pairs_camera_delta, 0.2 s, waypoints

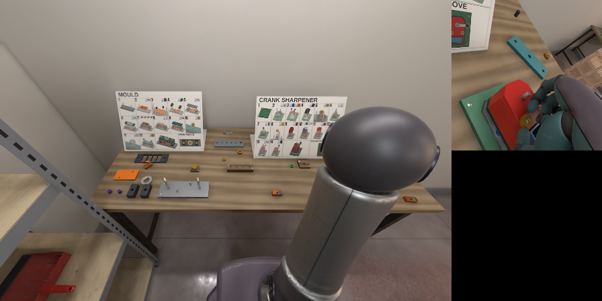R 485 106 671, 9 73 68, 86 -40 31, 13, tips 17 27 106, 18 67 108, 6 43 74, -10 40 66, -21 39 59. Base. Head 0 45. Camera 1417, 0 -71 -71

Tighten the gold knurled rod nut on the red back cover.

position x=+0 y=+0 z=+0 rotation rx=+0.2 ry=+1.4 rz=+1.4 grip=-7 thumb thumb_x=+0 thumb_y=+5 thumb_z=+0 index index_x=+0 index_y=-6 index_z=+0 middle middle_x=+0 middle_y=+0 middle_z=+0 ring ring_x=+0 ring_y=+0 ring_z=+0 little little_x=+0 little_y=+0 little_z=+0 | base forward=+0 left=+0 turn_left=+0.0
